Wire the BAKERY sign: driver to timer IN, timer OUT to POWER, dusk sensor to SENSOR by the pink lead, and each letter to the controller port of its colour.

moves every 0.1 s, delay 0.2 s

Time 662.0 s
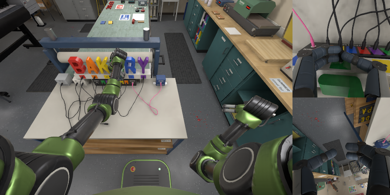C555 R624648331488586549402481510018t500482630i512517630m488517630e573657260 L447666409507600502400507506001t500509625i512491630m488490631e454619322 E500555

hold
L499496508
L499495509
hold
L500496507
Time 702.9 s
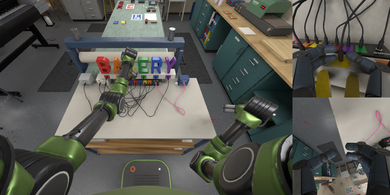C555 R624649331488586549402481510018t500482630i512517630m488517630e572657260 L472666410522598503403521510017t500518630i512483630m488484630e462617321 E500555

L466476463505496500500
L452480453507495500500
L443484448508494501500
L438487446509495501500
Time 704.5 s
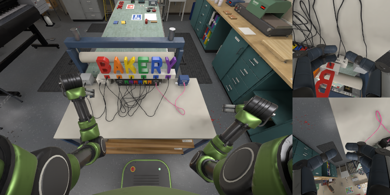C555 R624649331488586549402481510018t500482630i512517630m488517630e573657260 L407650355516592536402519495017t500518630i512483630m488484630e438653277 E500555

L444496444508494501500
L455497450507495501500
L467498459505496501500
L481498473503497501500
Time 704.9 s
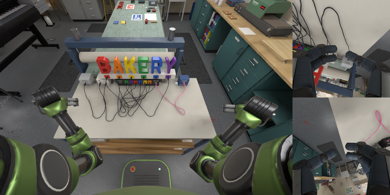C555 R624649331488586549402481510018t500482630i512517630m488517630e573657260 L388649338513588545402519490017t500518630i512483630m488484630e434656265 E500555

hold
L497499494
hold
hold
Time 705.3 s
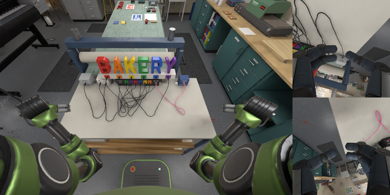C555 R624649332488586549402481510018t500482630i512517630m488517630e573657260 L382648330511587549402519488017t500518630i512483630m488484630e435657260 E500555

hold
hold
hold
hold
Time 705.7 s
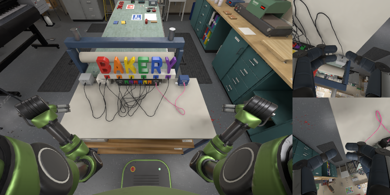C555 R624649332488586549402481510018t500482630i512517630m488517630e573657260 L382648329510587549402518488017t500518630i512483630m488484630e435657259 E500555

hold
hold
hold
hold
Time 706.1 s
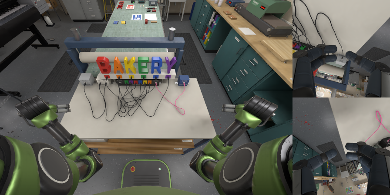C555 R624649331488586549402481510018t500482630i512517630m488517630e573657260 L382648329510587549402518488017t500518630i512483630m488484630e435657259 E500555

done
